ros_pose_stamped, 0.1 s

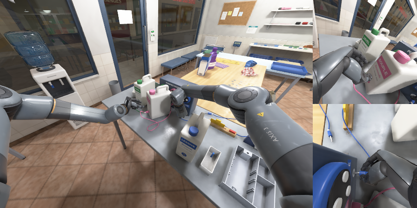R 719 -158 933, 74 -4 -67, -63 -40 -67, 2, tips 16 33 123, 24 58 124, 6 45 64, -14 42 57. L 683 137 1016, 45 -73 -51, -83 -56 8, 34, tips 18 -21 124, 26 -72 124, 6 -72 124, -13 -40 66. Base. Camera 135 4 1477, 77 3 -63, 4 -100 0
right_pose: {position: {x: 0.7192, y: -0.1583, z: 0.9329}, orientation: {x: -0.760, y: 0.508, z: -0.349, w: 0.207}}
right_gripper: {position: 0.0020}
right_thumb: {thumb_x: 0.0161, thumb_y: 0.0330, thumb_z: 0.1231}
right_index: {index_x: 0.0245, index_y: 0.0581, index_z: 0.1245}
right_middle: {middle_x: 0.0056, middle_y: 0.0449, middle_z: 0.0638}
right_ring: {ring_x: -0.0135, ring_y: 0.0424, ring_z: 0.0568}
left_pose: {position: {x: 0.6832, y: 0.1368, z: 1.0165}, orientation: {x: 0.776, y: -0.392, z: 0.420, w: 0.262}}
left_gripper: {position: 0.0341}
left_thumb: {thumb_x: 0.0185, thumb_y: -0.0211, thumb_z: 0.1235}
left_index: {index_x: 0.0258, index_y: -0.0720, index_z: 0.1243}
left_middle: {middle_x: 0.0056, middle_y: -0.0715, middle_z: 0.1242}
left_ring: {ring_x: -0.0131, ring_y: -0.0398, ring_z: 0.0662}
base: {forward: 0.0000, left: 0.0000, turn_left: 0.000}

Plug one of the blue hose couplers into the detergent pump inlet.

right_pose: {position: {x: 0.7206, y: -0.1601, z: 0.9338}, orientation: {x: -0.760, y: 0.507, z: -0.350, w: 0.207}}
right_gripper: {position: 0.0000}
right_thumb: {thumb_x: 0.0177, thumb_y: 0.0390, thumb_z: 0.1211}
right_index: {index_x: 0.0240, index_y: 0.0516, index_z: 0.1220}
right_middle: {middle_x: 0.0056, middle_y: 0.0448, middle_z: 0.0642}
right_ring: {ring_x: -0.0136, ring_y: 0.0423, ring_z: 0.0569}
left_pose: {position: {x: 0.6835, y: 0.1364, z: 1.0162}, orientation: {x: 0.776, y: -0.392, z: 0.420, w: 0.262}}
left_gripper: {position: 0.0343}
left_thumb: {thumb_x: 0.0183, thumb_y: -0.0207, thumb_z: 0.1235}
left_index: {index_x: 0.0259, index_y: -0.0726, index_z: 0.1240}
left_middle: {middle_x: 0.0056, middle_y: -0.0719, middle_z: 0.1243}
left_ring: {ring_x: -0.0131, ring_y: -0.0403, ring_z: 0.0666}
